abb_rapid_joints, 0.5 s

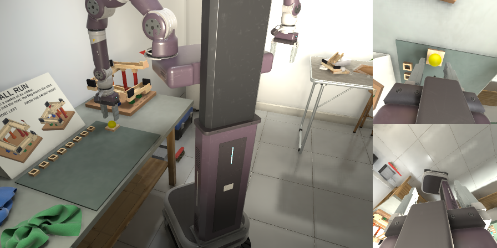R joints 83 14 17 136 -1 14 -14, 88 -435 306, 0 0 -100, -93 -36 0, 94. L joints 46 38 66 75 8 2 -98, 260 397 71, 0 0 -100, -70 -72 0, 50. Torso joints 807. Base. Camera -884 481 690, 79 -33 -52, -39 -92 0
T_ROB_R: MoveAbsJ [83.4,13.7,16.7,135.5,-0.7,14.1,-13.5], vmax, fine, tool0;
T_ROB_R: g_MoveTo 94.0;
T_ROB_L: MoveAbsJ [46.4,37.9,65.6,74.5,7.7,1.7,-98.3], vmax, fine, tool0;
T_ROB_L: g_MoveTo 50.0;
Set_torso [806.8];
Set_base [0.0,0.0,0.0];

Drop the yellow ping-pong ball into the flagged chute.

T_ROB_L: MoveAbsJ [47.0,43.6,68.9,65.8,8.8,1.6,-100.1], vmax, fine, tool0;
